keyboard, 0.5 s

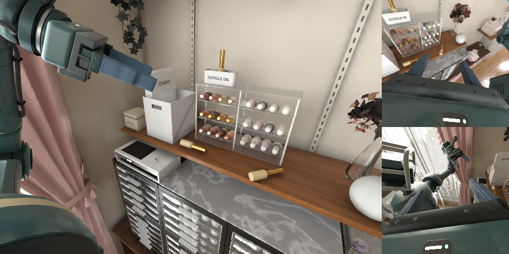R 237 -28 116, -97 18 19, 20 1 98, 110. L -75 56 297, 85 47 25, 26 4 -96, 76. Camera 371, 0 46 89, 100 0 0

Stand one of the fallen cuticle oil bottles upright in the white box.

L> d55 f35 w59 i4 e12 j16 x13
